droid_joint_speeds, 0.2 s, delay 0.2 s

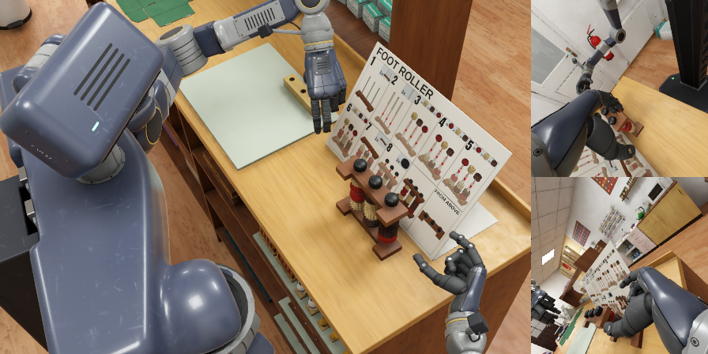R joints 51 24 -47 69 109 -68 -4, 527 -118 1031, -13 99 0, 99 13 0, 48, tips 15 4 124, 15 89 125, 6 44 74, -10 40 66, -22 39 59. L joints 52 75 -67 77 108 -103 -77, 459 236 1110, 0 0 -100, 29 96 0, 70, tips 15 -4 124, 23 -89 125, 6 -90 125, -10 -40 66, -22 -39 60. Torso joints 679. Base. Camera 90 -535 1972, 18 60 -78, 91 -40 -10

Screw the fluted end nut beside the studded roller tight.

done
